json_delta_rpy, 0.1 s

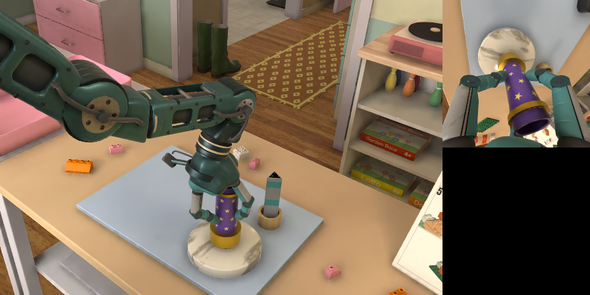R 448 -272 883, 22 -18 -96, 76 -59 28, 38, tips 0 -27 152, 24 14 152, -24 14 152. Camera -255 -464 1519, 80 23 -56, 30 -95 3

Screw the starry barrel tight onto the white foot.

{"arm": {"position": {"x": 0.6, "y": 0.0, "z": -0.2}, "rotation": {"roll": -0.1, "pitch": -0.1, "yaw": -11.9}, "grip": 0.16}}
